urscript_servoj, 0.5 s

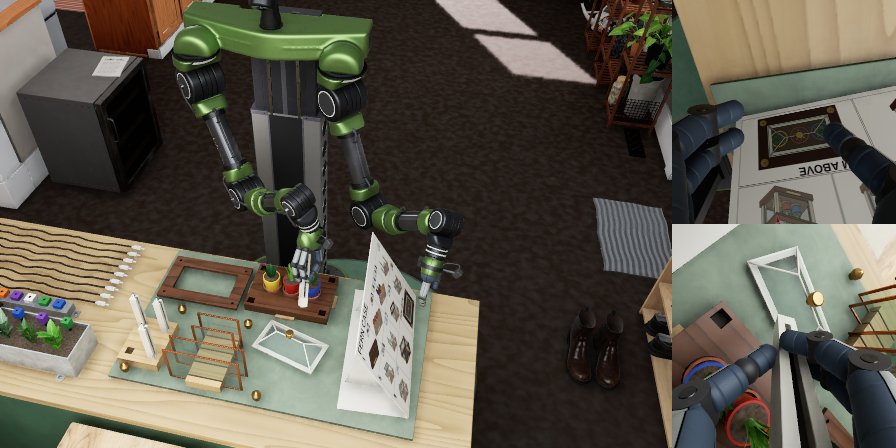R joints -49 29 98 13 -110 80, 501 212 1001, 60 2 -80, 69 -53 50, 7, tips 0 -13 144, 12 6 144, -12 16 147. L joints 51 18 107 37 -103 131, 436 559 948, 0 0 -100, 97 -24 0, 59, tips 0 39 145, 12 -38 147, -12 -38 147. Torso joints 600. Base. Camera 1598 513 2301, -71 -14 -69, -21 98 1
servoj([-0.8628, 0.5127, 1.7071, 0.2317, -1.9199, 1.4042]) # right
rq_move(241) # right
set_thumb([0.000, -0.013, 0.144]) # right
set_index([0.012, 0.006, 0.144]) # right
set_middle([-0.012, 0.016, 0.147]) # right
servoj([0.8927, 0.3183, 1.8760, 0.6416, -1.7969, 2.2816]) # left
rq_move(135) # left
set_thumb([0.000, 0.039, 0.145]) # left
set_index([0.012, -0.038, 0.147]) # left
set_middle([-0.012, -0.038, 0.147]) # left
set_torso([0.600])
set_base([0.000, 0.000, 0.0000])

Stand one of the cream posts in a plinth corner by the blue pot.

servoj([-0.9164, 0.6003, 1.5771, 0.4237, -1.8356, 1.8853]) # right
rq_move(255) # right
set_thumb([0.000, -0.006, 0.141]) # right
set_index([0.012, 0.006, 0.143]) # right
set_middle([-0.012, 0.001, 0.141]) # right
servoj([0.8925, 0.3179, 1.8771, 0.6418, -1.7974, 2.2823]) # left
rq_move(134) # left
set_thumb([0.000, 0.038, 0.145]) # left
set_index([0.012, -0.037, 0.147]) # left
set_base([0.000, 0.000, -0.0001])
